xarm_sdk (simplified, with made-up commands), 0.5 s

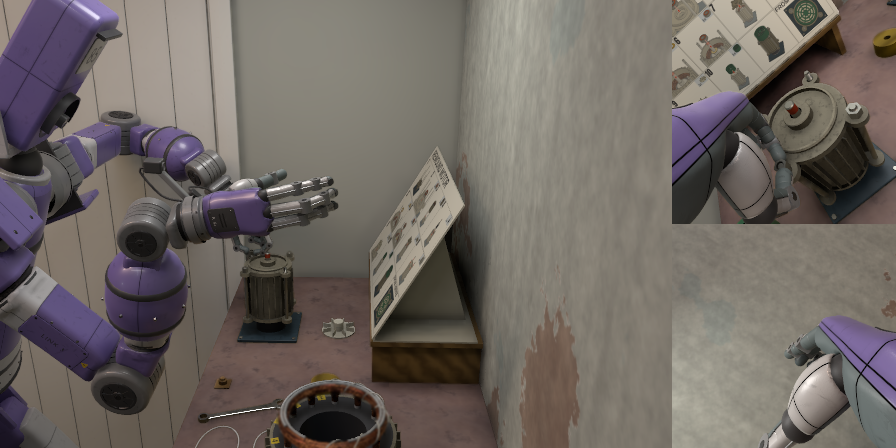R 545 -237 489, 83 53 17, 52 -85 10, 96, tips 15 -12 123, 21 106 124, 4 106 125, -13 107 122. L 441 277 161, -1 0 -100, -96 26 1, 1, tips 18 -34 106, 18 -57 108, 7 -44 64, -10 -42 57. Base. Camera 525 -1099 747, 7 93 -35, 100 -8 0
right.set_servo_cartesian([545.0, -236.9, 489.4, 29.0, -78.5, -177.2])
right.set_gripper_position(850)
right.move_thumb(15.0, -12.1, 123.1)
right.move_index(21.1, 105.7, 124.2)
right.move_middle(4.0, 106.3, 125.3)
right.move_ring(-12.5, 106.7, 121.6)
left.set_servo_cartesian([441.3, 277.4, 160.9, 179.4, 0.1, -105.2])
left.set_gripper_position(13)
left.move_thumb(17.6, -34.2, 105.8)
left.move_index(18.4, -57.4, 107.8)
left.move_middle(6.7, -43.9, 63.7)
left.move_ring(-10.0, -41.8, 56.8)
base.move(0.0, 0.0, 0.0)

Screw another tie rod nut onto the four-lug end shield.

right.set_servo_cartesian([544.8, -237.4, 489.1, 29.3, -78.3, -177.5])
right.move_thumb(14.9, -12.0, 123.1)
left.set_servo_cartesian([442.6, 275.3, 161.1, 179.5, -0.1, -152.1])
left.set_gripper_position(0)
left.move_thumb(18.1, -40.8, 102.4)
left.move_index(19.5, -49.3, 103.4)
left.move_middle(6.7, -44.9, 62.7)
left.move_ring(-10.0, -42.8, 55.8)
